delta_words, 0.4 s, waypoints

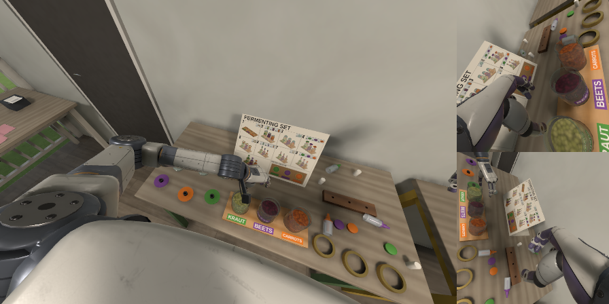R 567 341 132, 0 100 0, -50 0 87, 44, tips 15 17 124, 24 76 125, 6 77 125, -10 40 66, -21 39 60. L 114 598 276, 2 100 4, -96 3 -29, 67, tips 15 -7 125, 24 -96 126, 6 -80 126, -10 -41 66, -22 -39 59. Base. Head 20 52. Camera 768, 0 79 61, 100 0 0

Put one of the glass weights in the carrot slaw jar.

R right 1 tipaway 0 open 1t500499500i500500500m500500500r500500500l501500501 L left 70 down 20 away 80 tipaway 2 ccw 5 tipright 2 close 19t500484500i500498500m500510500r500500499l500500500 B500500500
